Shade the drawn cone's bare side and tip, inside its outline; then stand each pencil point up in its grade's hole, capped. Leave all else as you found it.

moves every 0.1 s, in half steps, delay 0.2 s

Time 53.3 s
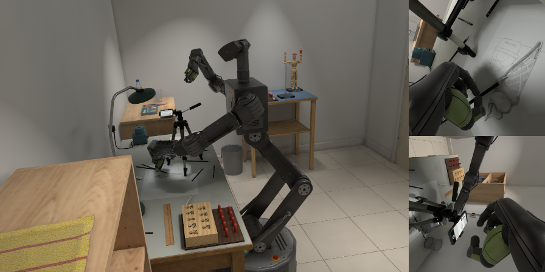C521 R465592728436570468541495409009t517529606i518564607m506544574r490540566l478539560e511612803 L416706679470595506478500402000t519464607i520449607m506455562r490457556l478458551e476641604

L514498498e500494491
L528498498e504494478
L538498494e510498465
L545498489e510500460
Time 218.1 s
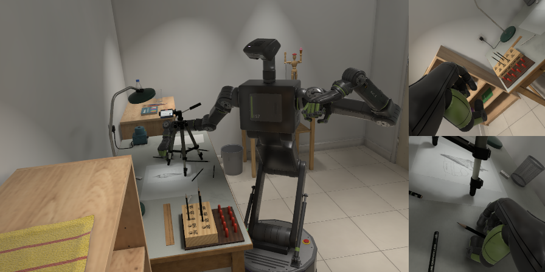C521 R427713729513598489460495409010t518529606i518565608m506543574r490540566l478539559e494657732 L595607547474593476596527499010t518471606i518436608m507456574r490460566l479461560e682615581

hold
Rt500505500i500495500
hold
Ri500495500
Ri501495500
Rt500501500i501495500
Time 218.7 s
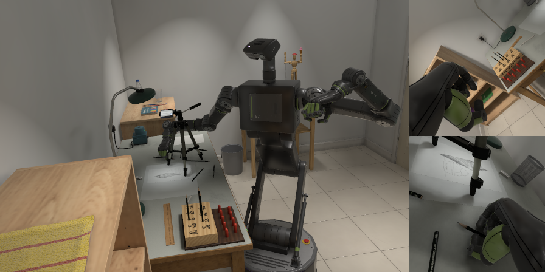C521 R427713729513598488460495409003t517534606i518560608m506543574r490540566l478539559e494657732 L595607547474593475596527499010t518471606i518436608m507456574r490460566l479461560e682615581

Rt500501500i501495500
Rt500503500i500495500
Rt500503500i500495500
Rt500503500
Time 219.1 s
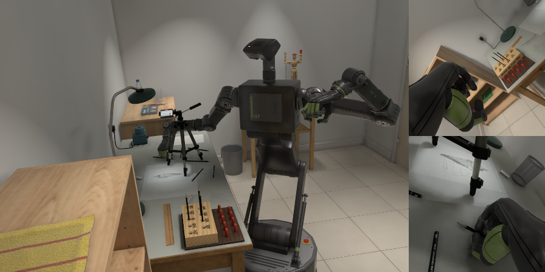C521 R427714729513598488460495409000t517535607i519555608m506543574r490540566l478539559e494657732 L595607547474593475596527499010t518471606i518436608m507456574r490460566l479461560e682615581

Rt500499499i500499499
R500500500t501502498i501497497m500501499r500501499l501500499
R500502500t501503497i501496496m500500497r500500497l501500497
Rt501505497i501495497m500500497
R499500497t500505498m500500497r500500497
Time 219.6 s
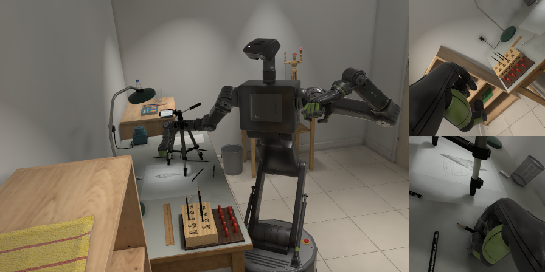C521 R427714729513598488460495409000t517536606i519553608m506543574r490540566l479539559e494657732 L595607547474593476596527499010t518471606i518436608m507456574r490460566l479461560e682615581

Rt500506498i501494497m500500497r500500497l500500498
R501502498m500500497l500500498
Rm500500497r500500497l500501498
hold
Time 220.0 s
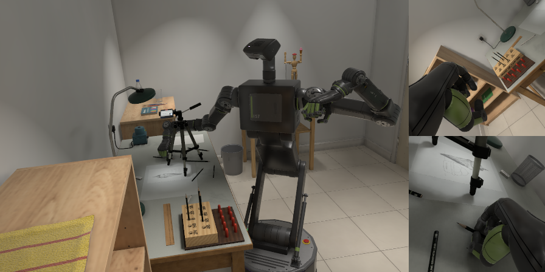C521 R427714729513598488460495409000t518537606i519552608m506543569r490540561l479540556e494657732 L595607547474593476596527499010t518471606i518436608m507456574r490460566l479461560e682615581

Rm500500497r500501497l500501498
hold
Rm500500497l500501498
Rm500501498r500501498l500501498
hold
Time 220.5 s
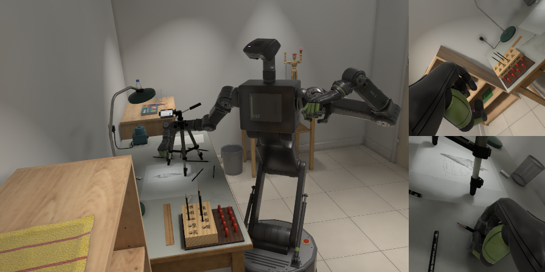C521 R427714729513598488460495409000t518537606i519552608m507544564r490541557l478541552e494657732 L595607547474593476596527499010t518471606i518436608m507456574r490460566l479461560e682615581

R501500498t501507497i502492496m500501499r499501499
R501494498t501511495i502489493r499502500
R501488498
R501482498t502512493i500489492r500501500
R501474498
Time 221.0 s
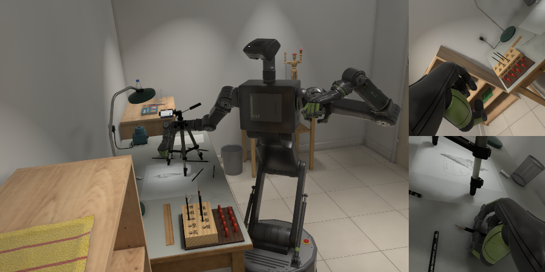C521 R427713729513598489460495409000t517537606i521552608m507545563r490542556l478542551e494657733 L595607547474593476596527499010t518471606i518436608m507456574r490460566l479461560e682615581

R501456498498502499500
R501438498495510496500
R500424500486528491500
R499418502477544487500
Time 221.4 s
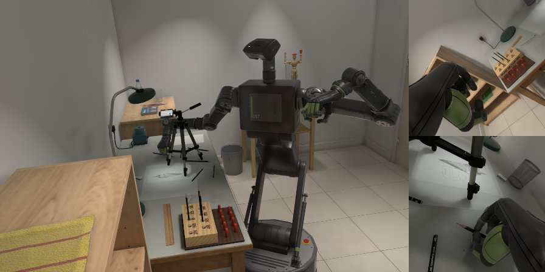C521 R427706729514598487458494409000t517537606i519552608m507545563r490543556l478542551e496656735 L595607547474593475596527499010t518471606i518436608m507456574r490460566l479461560e682615581

R500424504472554484500
R502434505468558483500
R503442504470554483500
R502450501476546486500
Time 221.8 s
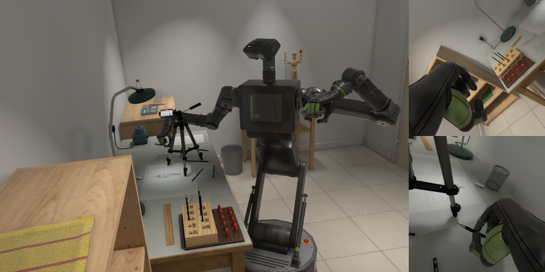C521 R427691729515594469433487427000t517537606i519552608m507545563r490543556l478542551e500656736 L595607547474593475596527499010t518471606i518436608m507456574r490460566l479461560e682615581

R502462501481536489500
R500472500486526491500
R499484497494514495500
R501496498
